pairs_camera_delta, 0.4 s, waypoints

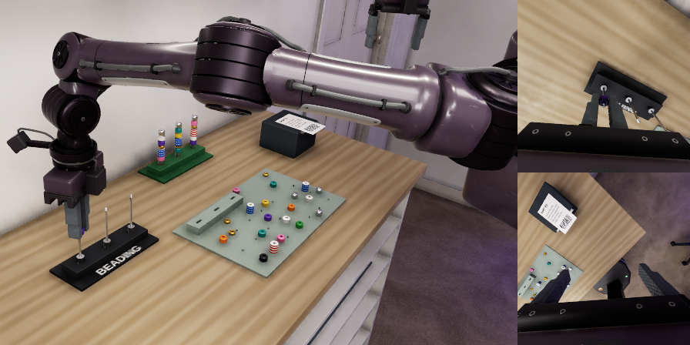R 313 -302 1266, -11 88 47, 97 -2 26, 110. L -298 90 898, -10 88 47, 18 -45 88, 15. Base. Camera 1509, 11 -88 -47

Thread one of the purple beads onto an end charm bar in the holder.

R: position x=+0 y=+0 z=+1 rotation rx=+0.2 ry=-0.2 rz=-0.2 | L: position x=-4 y=+37 z=+21 rotation rx=-0.1 ry=+0.3 rz=+0.3 grip=-14 | base forward=+0 left=+0 turn_left=+0.0
